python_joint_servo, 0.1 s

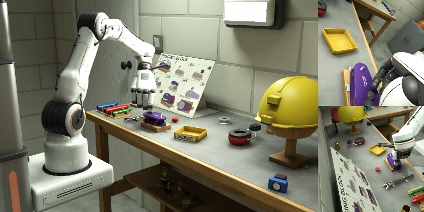R joints -22 28 87 -58 122 115, 536 105 61, 1 -1 -100, -67 -74 0, 13, tips 24 42 155, 25 91 156, 9 61 106, -14 57 93, -30 55 85. Torso joints 457. Base. Camera -511 -1127 533, 64 72 -26, 74 -67 -1
arm.servo_j([-0.385, 0.487, 1.523, -1.017, 2.129, 2.005])
arm.gripper.move(0.013)
arm.move_thumb(0.024, 0.042, 0.155)
arm.move_index(0.025, 0.091, 0.156)
arm.move_middle(0.009, 0.061, 0.106)
arm.move_ring(-0.014, 0.057, 0.093)
arm.move_little(-0.030, 0.055, 0.085)
torso.move(0.457)
base.move(0.000, 0.000, 0.000)

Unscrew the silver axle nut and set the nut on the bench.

arm.servo_j([-0.289, 0.565, 1.403, -0.890, 2.288, 2.219])
arm.move_index(0.024, 0.091, 0.157)
arm.move_little(-0.031, 0.056, 0.084)
